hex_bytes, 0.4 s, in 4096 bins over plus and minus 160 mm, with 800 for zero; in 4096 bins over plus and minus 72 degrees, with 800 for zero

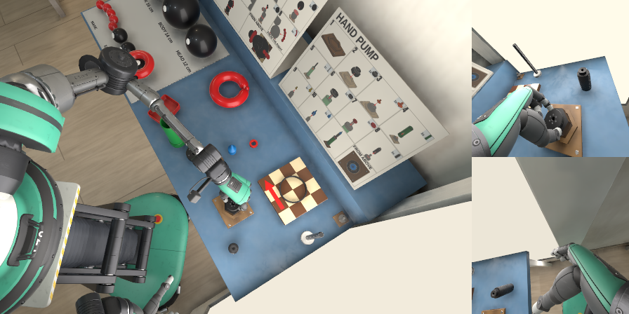R -165 877 -112, 57 65 49, 13 52 -84, 96, tips 15 -12 123, 21 106 124, 4 106 125, -13 107 122, -28 104 102. L -7 955 152, -8 99 -15, -89 0 46, 24, tips 15 -18 124, 16 -69 125, 6 -44 65, -10 -40 58, -21 -40 52. Camera 1759, 0 95 31, 100 0 0

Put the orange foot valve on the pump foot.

8008008008008008000008008008008008008008008008008008008008008008007FB7F58207FD7EF813E867FC8318087F67D78158007EE7E78017F97F17F77EB7E9
